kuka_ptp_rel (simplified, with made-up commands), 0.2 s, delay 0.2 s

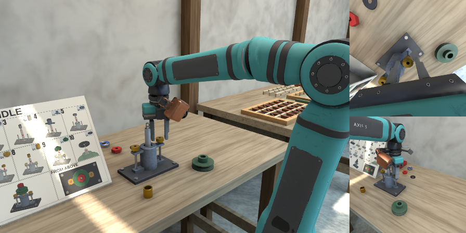R joints -9 -15 117 0 78 -150, 489 69 113, 0 0 -100, -35 -94 0, 37. Base. Camera -325 541 489, 80 -52 -31, -55 -84 0

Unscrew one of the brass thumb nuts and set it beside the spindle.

PTP_REL {A1 0.01, A2 0.16, A3 -0.11, A4 0.10, A5 0.02, A6 23.05}
